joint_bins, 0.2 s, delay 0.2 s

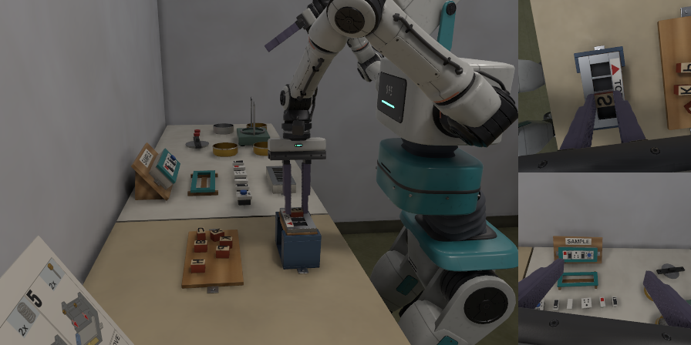R joints 35 93 21 116 -91 93 29, 418 -454 469, 80 -8 -59, -9 -100 1, 128. L joints 130 7 -132 111 -57 60 173, 366 85 114, -1 17 -98, 99 10 0, 29. Torso joints 321. Base. Camera 456 997 505, 0 -95 -31, -100 0 0

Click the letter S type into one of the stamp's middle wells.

129 126 128 129 127 130 128 255 127 127 127 128 127 126 129 28 129 128 128 128
